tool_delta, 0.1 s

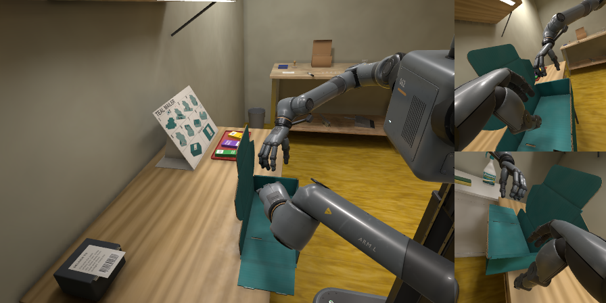R 166 508 802, 5 96 -29, -73 -17 -67, 75, tips 17 1 124, 28 92 125, 6 93 125, -17 95 121. L 123 485 547, 16 85 50, 32 44 -84, 39, tips 16 -19 123, 26 -75 124, 6 -75 125, -15 -75 121. Base. Camera 1506, -2 49 87, 100 4 0

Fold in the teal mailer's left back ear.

R524531508509491486502t500498500i500501500m500500500r500500500 L481517484509508485499t500500500i500500500m500500500r500500500 B500500500
